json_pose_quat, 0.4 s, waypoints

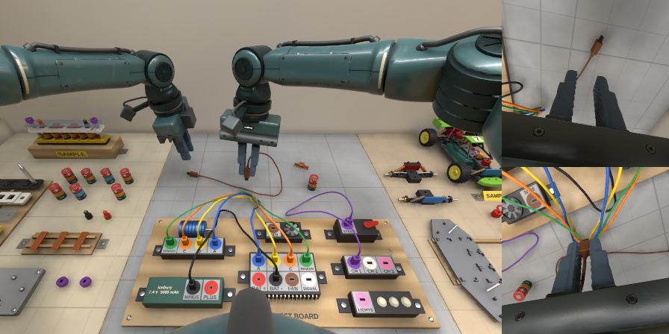R 496 7 933, -17 7 -98, 18 98 4, 12. L 585 158 909, 5 -12 -99, 100 -4 5, 21. Base. Head 0 43. Camera 112 0 1297, 73 0 -68, 0 -100 0
{"right": {"position": [0.496, 0.007, 0.933], "rotation": [0.089, -0.086, -0.992, -0.027], "gripper": 0.012}, "left": {"position": [0.585, 0.158, 0.909], "rotation": [0.061, 0.721, 0.689, -0.026], "gripper": 0.021}, "base": [0.000, 0.000, 0.000], "head": [0.000, 0.752]}

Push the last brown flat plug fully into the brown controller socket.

{"right": {"position": [0.496, 0.042, 0.928], "rotation": [0.001, 0.000, -1.000, 0.002], "gripper": 0.000}, "left": {"position": [0.601, 0.168, 0.863], "rotation": [-0.001, 0.774, 0.634, -0.003]}}
